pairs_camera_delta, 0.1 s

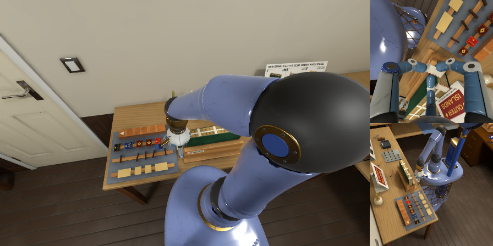R -25 106 637, 0 59 81, -18 -79 58, 22, tips 0 -19 132, 17 9 133, -18 9 133. Base. Head -10 54. Camera 1596, 0 -59 -81

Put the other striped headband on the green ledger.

position x=+29 y=-17 z=-2 rotation rx=+0.0 ry=+0.7 rz=+0.1 grip=-15 thumb thumb_x=+0 thumb_y=+1 thumb_z=-1 index index_x=-5 index_y=-1 index_z=-3 middle middle_x=+6 middle_y=-2 middle_z=-3 | base forward=+0 left=+0 turn_left=+0.0
